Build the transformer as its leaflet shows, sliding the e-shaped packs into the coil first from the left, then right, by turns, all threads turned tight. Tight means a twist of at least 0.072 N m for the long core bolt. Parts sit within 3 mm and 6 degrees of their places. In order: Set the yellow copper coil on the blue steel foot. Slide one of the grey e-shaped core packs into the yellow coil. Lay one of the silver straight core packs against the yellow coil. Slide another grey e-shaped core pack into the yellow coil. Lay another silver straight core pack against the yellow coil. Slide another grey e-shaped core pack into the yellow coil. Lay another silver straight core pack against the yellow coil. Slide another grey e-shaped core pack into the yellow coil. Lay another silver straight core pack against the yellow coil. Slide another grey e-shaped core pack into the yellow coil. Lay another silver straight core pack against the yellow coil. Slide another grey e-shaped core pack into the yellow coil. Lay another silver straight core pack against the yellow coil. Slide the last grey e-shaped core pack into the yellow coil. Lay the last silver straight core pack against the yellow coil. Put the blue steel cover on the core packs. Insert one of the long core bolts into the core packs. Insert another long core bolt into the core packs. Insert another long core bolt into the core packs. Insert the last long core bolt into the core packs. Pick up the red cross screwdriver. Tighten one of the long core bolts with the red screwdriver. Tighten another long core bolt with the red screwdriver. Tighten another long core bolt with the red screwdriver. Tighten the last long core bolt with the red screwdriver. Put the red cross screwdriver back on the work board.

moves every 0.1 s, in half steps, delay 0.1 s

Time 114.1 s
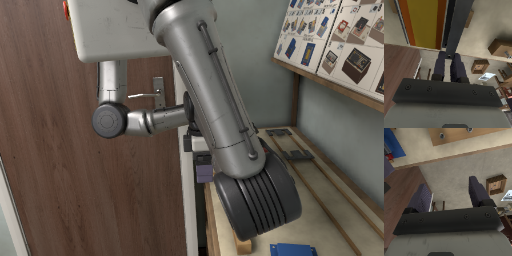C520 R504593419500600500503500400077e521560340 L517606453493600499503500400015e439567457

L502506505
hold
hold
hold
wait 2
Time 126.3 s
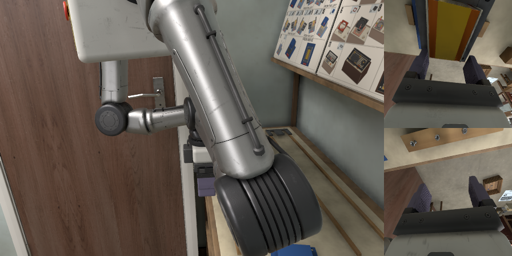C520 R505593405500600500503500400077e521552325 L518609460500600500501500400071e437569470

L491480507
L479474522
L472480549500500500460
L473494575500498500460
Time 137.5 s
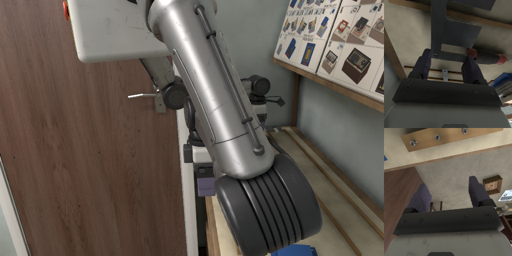C520 R505593404500600500503500400077e521552325 L558607526500600500503500400063e478562507

L432490429
L432492429
L432492429
L432492429
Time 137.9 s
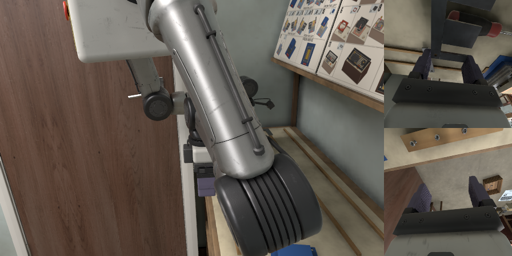C520 R505593405500600500503500400077e521552325 L543605512500600500503500400063e463567498

L432492429
L431494431
L433496432
L435496432
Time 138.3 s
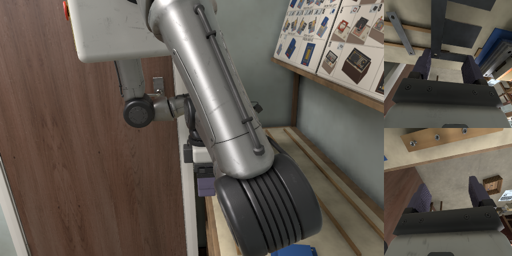C520 R505593404500600500503500400077e521552325 L529604497500600500503500400063e448569490

L442502435
L455508442
L471510451
L485510465
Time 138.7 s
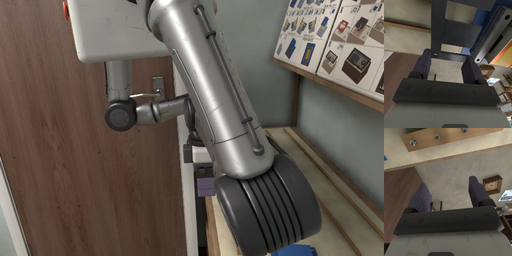C520 R505593404500600500503500400077e521552325 L519605485500600500503500400063e438569483

L495508479
L498506487
hold
hold
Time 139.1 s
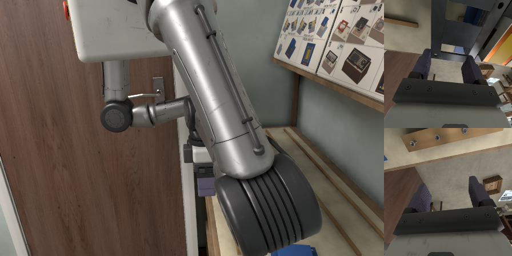C520 R505593404500600500503500400077e521552325 L518607481500600500503500400063e437569481

hold
L501500498
L500500494
L500502487
L500504483
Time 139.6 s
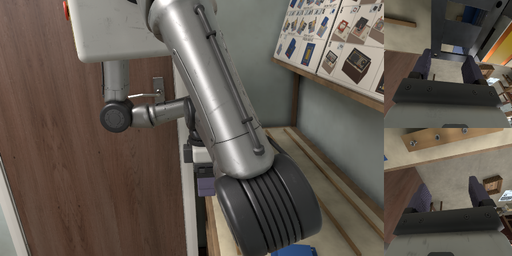C520 R505593405500600500503500400077e521552325 L518607480500600500503500400063e437569480

L501504479
L503502480
L502500482
L500500487
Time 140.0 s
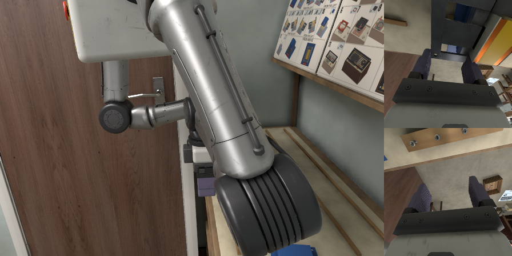C520 R505593404500600500503500400077e521552325 L518608476500600500503500400063e437569478

L500498494
hold
hold
hold
L501500496
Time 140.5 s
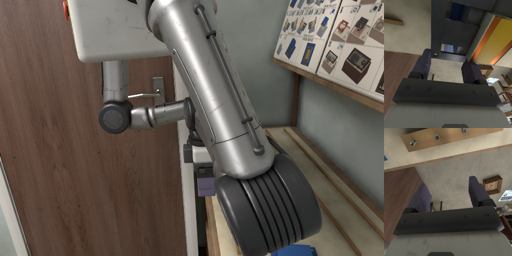C520 R505593405500600500503500400077e521552325 L518608475500600500503500400063e437569477

L501500490
L501500479
L499500472
L501500468
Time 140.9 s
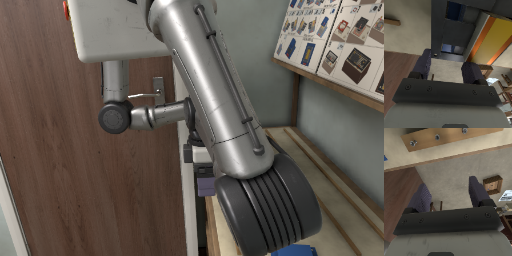C520 R505593405500600500503500400077e521552325 L518608472500600500503500400063e437569475

L501500466
L502498471
L500500477
L501500485
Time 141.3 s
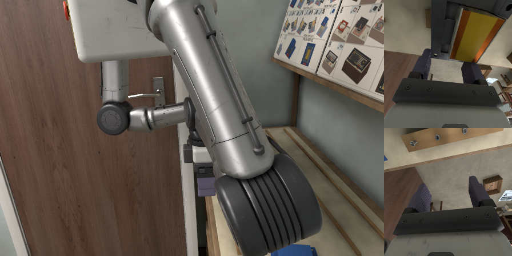C520 R505593404500600500503500400077e521552325 L519608466500600500503500400063e438569472

L501500492
L499500496
hold
hold
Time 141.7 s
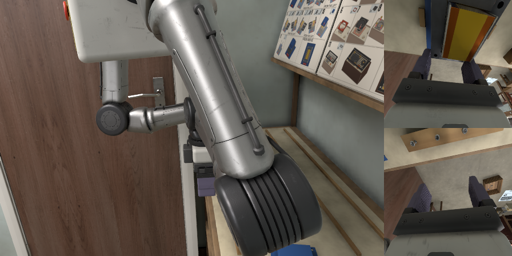C520 R505593405500600500503500400077e521552325 L519608464500600500503500400063e437569471

hold
L500500500500500500510
L500500500500500500508
hold
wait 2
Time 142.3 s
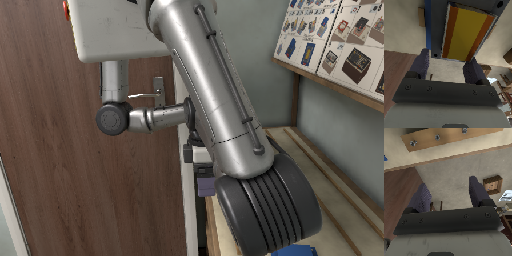C520 R505593405500600500503500400077e521552325 L519608464500600500503500400073e438569471

hold
L500494500
L496486501
L493468508500500500460
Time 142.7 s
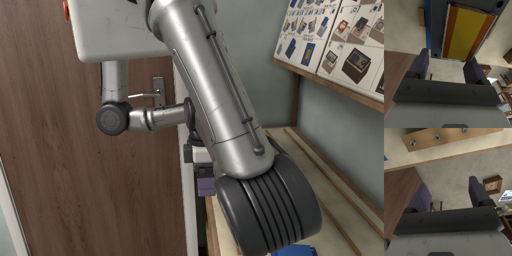C520 R505593405500600500503500400077e521552325 L518607464500600500503500400071e437569471

L489446524500498500460
L494442553500494500464
L500460583500492500500
L504486603500490500500
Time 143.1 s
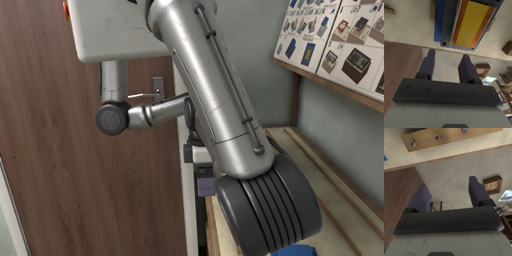C520 R505593404500600500503500400077e521552324 L517597471500600500505500400040e437569475

L505508612500488500500
L504522614500488500500
L504528614500488500500
L506530615500488500500
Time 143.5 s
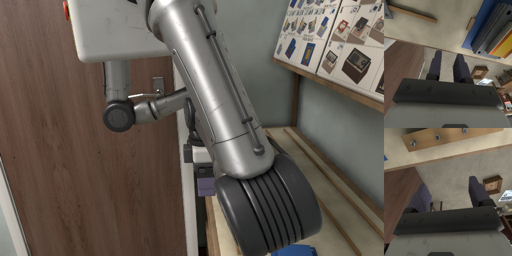C520 R505593404500600500503500400077e521552324 L518599495500600500513500401026e439569486

L504532614500488500500
L504538603500490500500e511498540
L503552586503492499500
L503554556503494499500
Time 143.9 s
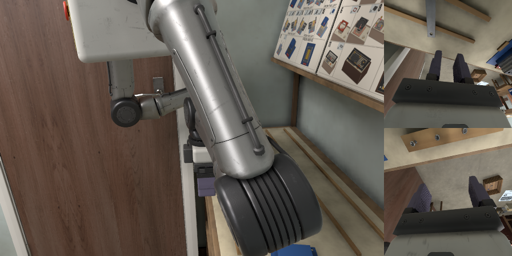C520 R505593405500600500503500400077e521553325 L519607518500600499521499402026e441569495

L501542528
L499526508
L500512500500500500500
hold
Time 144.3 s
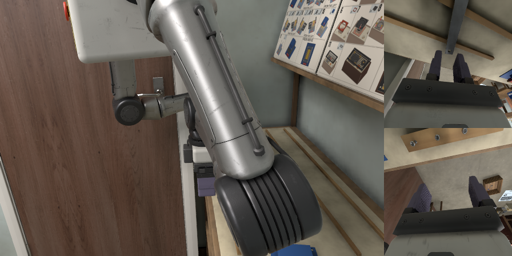C520 R505593404500600500503500400077e521553325 L519614523500600500523500403026e442568497

hold
hold
hold
L500506500
L500512500
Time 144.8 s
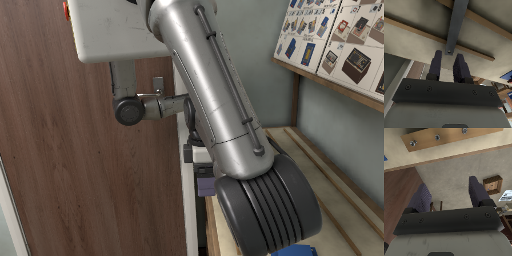C520 R505593405500600500503500400077e521553325 L519615523500600500523500403026e442568497

L501514498
L501512498
hold
hold
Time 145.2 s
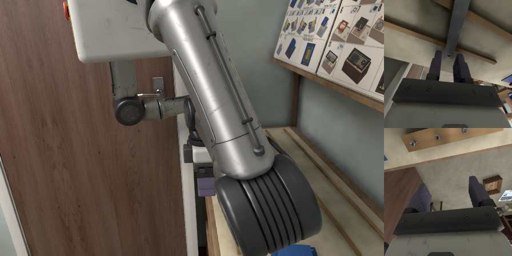C520 R505593404500600500503500400077e521553325 L519617523500600500523500403026e442568496

hold
L500500500500500500474
hold
hold
hold
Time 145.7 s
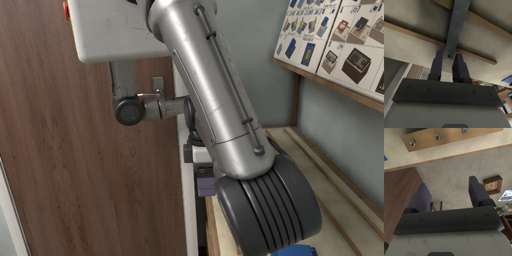C520 R505593405500600500503500400077e521553325 L519617523500600500523500403016e442568496

hold
hold
L500496500
L499490497
L499478485
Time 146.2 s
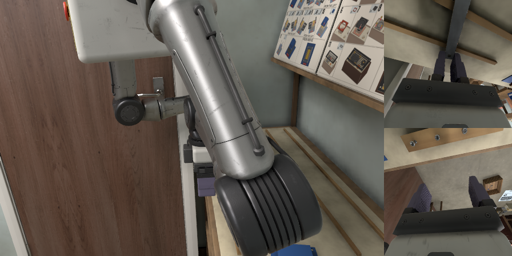C520 R505593404500600500503500400077e521553325 L519617523500600500523500403015e442568496

L498466463499502502500
L497458435499506502500
L497458414499508502500
L496462399499508502500
